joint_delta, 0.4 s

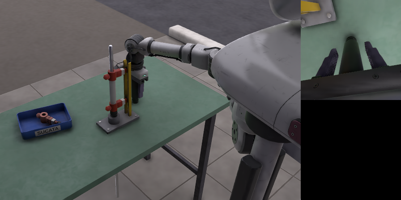R joints 35 89 -95 64 -88 85 -71, 886 -32 56, 0 0 -100, 98 18 0, 58. Torso joints 559. Base. Camera -148 583 871, 68 -45 -58, -54 -84 3

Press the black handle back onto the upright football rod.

R500500500500500500500443
